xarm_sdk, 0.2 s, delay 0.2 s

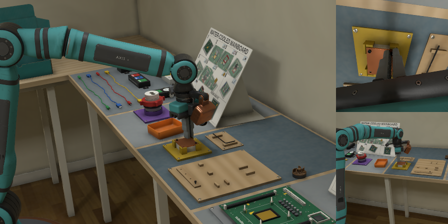R 572 437 36, 0 1 -100, 19 98 1, 5. Camera 1596 -920 763, -59 73 -35, 79 60 -8
arm.set_servo_cartesian([572.3, 437.3, 35.7, 179.7, 0.0, 168.8])
arm.set_gripper_position(41)

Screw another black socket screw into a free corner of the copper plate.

arm.set_servo_cartesian([572.1, 436.6, 35.1, 180.1, 0.2, 108.1])
arm.set_gripper_position(4)
